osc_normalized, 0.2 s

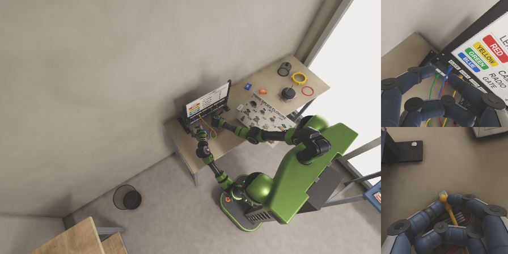R 676 -243 869, -10 -56 -82, -99 17 1, 0, tips 0 -9 146, 12 12 144, -12 -22 98. L 661 95 1151, 81 -21 -55, 14 -83 53, 0, tips 0 13 146, 12 -21 146, -12 22 97. Base. Camera 146 537 2552, 35 -27 -89, -68 -73 -5

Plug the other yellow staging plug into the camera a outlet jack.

[-0.006, -0.007, 0.033, 0.000, 0.000, 0.000, 1.00, 0.000, 0.000, 0.000, 0.000, 0.000, 0.000, 0.000, 0.000, 0.000, 0.000, 0.000, 0.000, 0.000, 0.000, 0.000, 1.00, 0.000, 0.000, 0.000, 0.000, 0.000, 0.000, 0.000, 0.000, 0.000, 0.000, 0.000, 0.000]
